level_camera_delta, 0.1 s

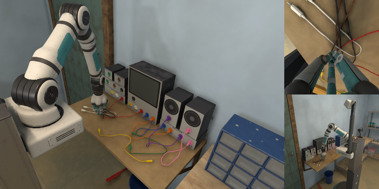R -231 800 974, 0 100 0, 90 0 -44, 0, tips 0 -5 149, 11 -3 152, 5 6 151, -6 8 152, -11 -5 150. Base. Camera 853, 4 55 83, 100 -7 0

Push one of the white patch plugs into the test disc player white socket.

R502499485500494500516t500489499i503499495m506509498r495508496l496500496 B500500500
